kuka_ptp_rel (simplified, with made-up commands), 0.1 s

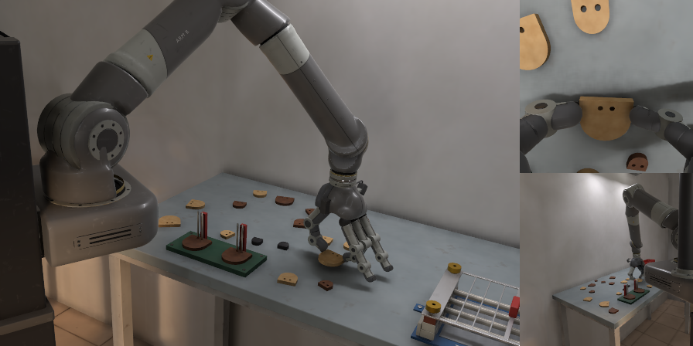R joints -18 49 -33 105 28 45 26, 591 -77 24, 0 0 -100, 23 -97 0, 46, tips 0 -36 159, 30 119 162, 0 33 161, -30 115 166. Torso joints 791. Base. Camera -206 -921 638, 53 77 -35, 83 -55 5

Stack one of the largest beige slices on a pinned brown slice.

PTP_REL {A1 -1.74, A2 -3.11, A3 -1.19, A4 2.04, A5 -2.01, A6 0.90, A7 0.13}
GRIP(31.4)
SET_thumb({thumb_x 0.0, thumb_y 1.1, thumb_z -0.1})
SET_index({index_x 0.0, index_y -1.6, index_z 0.5})
SET_middle({middle_x 0.0, middle_y -1.8, middle_z -0.7})
SET_ring({ring_x 0.0, ring_y -1.1, ring_z 1.6})
